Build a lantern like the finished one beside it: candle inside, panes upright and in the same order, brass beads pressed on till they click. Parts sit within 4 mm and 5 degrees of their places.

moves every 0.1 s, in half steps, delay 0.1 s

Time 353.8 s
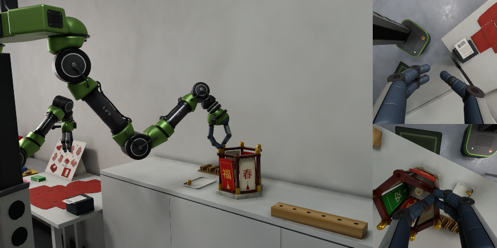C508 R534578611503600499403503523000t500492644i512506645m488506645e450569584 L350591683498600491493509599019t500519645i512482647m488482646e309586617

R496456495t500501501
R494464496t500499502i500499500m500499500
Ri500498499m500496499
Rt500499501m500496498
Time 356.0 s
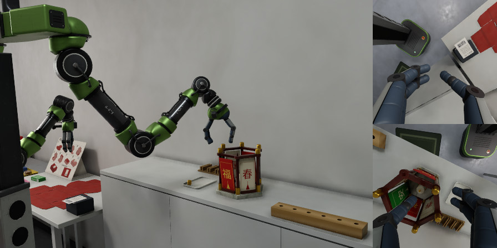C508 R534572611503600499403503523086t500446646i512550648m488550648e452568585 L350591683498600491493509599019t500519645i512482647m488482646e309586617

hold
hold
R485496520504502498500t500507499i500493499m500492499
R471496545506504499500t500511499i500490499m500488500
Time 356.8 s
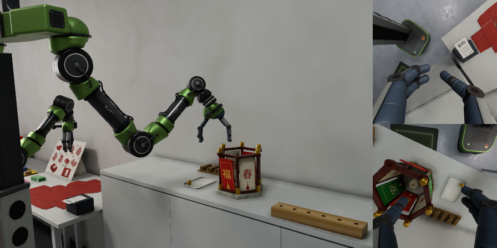C508 R526572623502600504404501527098t500441645i512555646m488557646e448569590 L350591683498600491493509599019t500519645i512482647m488482646e309586617

R427568569507508505500t500512500i500487500m500487500
R429594559506508508500t500512500i500488500m500488500
R431618549502510508500t500512500i500488500m500488500
R433628541500512509500t500512500i500488500m500488500
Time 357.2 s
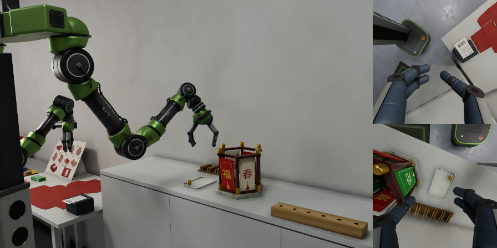C508 R514584635499600507405497531068t500456646i512540646m488542646e439573590 L350591683498600491493509599019t500519645i512482647m488482646e309586617

R437630535495512509500t500512500i500488500m500488500
R441624531493512508500t500512500i500488500m500488500
R449604523492510506500i500498500m500492500
R459580516t500512497i500491498m500491498
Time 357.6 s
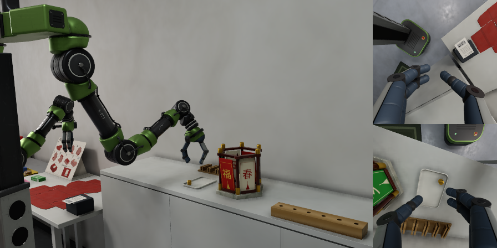C508 R504605641495600505408493538039t500471646i512526647m488528647e431577589 L350591683498600491493509599019t500519645i512482647m488482646e309586617

R475548508497504504500t500503500i500497500m500497500
R486524503t500510497i500492498m500493498
Rt500524490i500481494m500480494
Rt500504500i500497500m500497500
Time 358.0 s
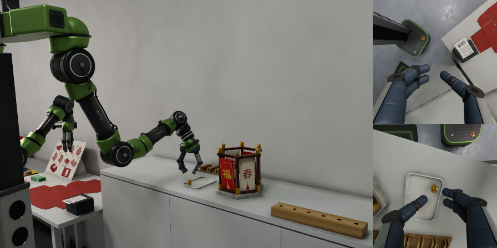C508 R501613642493600503409492540027t500478644i512522646m488522646e429578588 L350591683498600491493509599019t500519645i512482647m488482646e309586617

Rt500491504i500506503m500506503
Rt500485506
hold
Ri500502500m500502500
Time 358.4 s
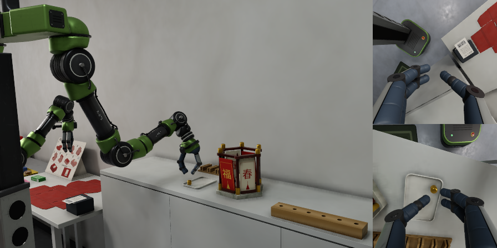C508 R500613642493600503409492540023t500480645i512520646m488520646e429578588 L350591683498600491493509599019t500519645i512482647m488482646e309586617

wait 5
R499498498
hold
hold
R499516498
R500534500
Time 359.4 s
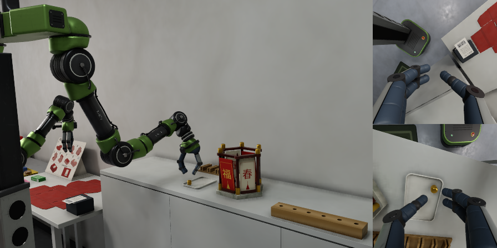C508 R501613642493600503409492540028t500477646i512522646m488522646e429578588 L350591683498600491493509599019t500519645i512482647m488482646e309586617

R499548498
R499550498
R499544498
R497534499
